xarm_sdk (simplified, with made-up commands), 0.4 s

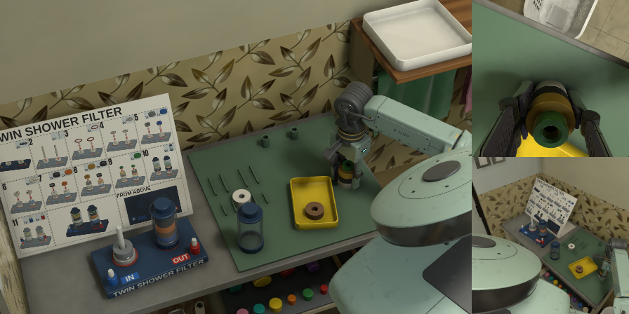R 581 -291 29, 0 0 -100, -100 -1 0, 42. Base. Camera -268 741 1443, 55 -44 -71, -66 -75 -3
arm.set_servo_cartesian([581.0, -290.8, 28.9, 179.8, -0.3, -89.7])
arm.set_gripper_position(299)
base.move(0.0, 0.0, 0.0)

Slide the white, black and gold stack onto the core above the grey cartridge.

arm.set_servo_cartesian([581.0, -290.8, 33.0, 179.8, -0.3, -89.7])
arm.set_gripper_position(239)
base.move(-0.1, 0.0, 0.0)
